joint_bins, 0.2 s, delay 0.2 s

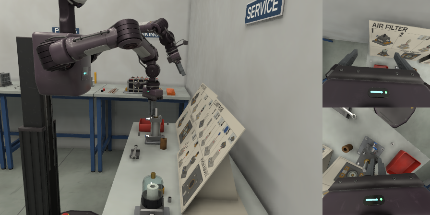R joints 109 8 -110 94 -71 17 137, 451 22 142, 0 0 -100, -62 79 0, 9. L joints 132 44 -119 94 -71 9 -39, 610 254 323, 45 2 -89, 4 -100 0, 110. Torso joints 763. Base. Camera 485 -1217 462, 1 97 -23, 100 0 4

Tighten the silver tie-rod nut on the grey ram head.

128 128 128 128 128 128 128 56 128 128 128 128 128 128 128 255 128 128 128 128
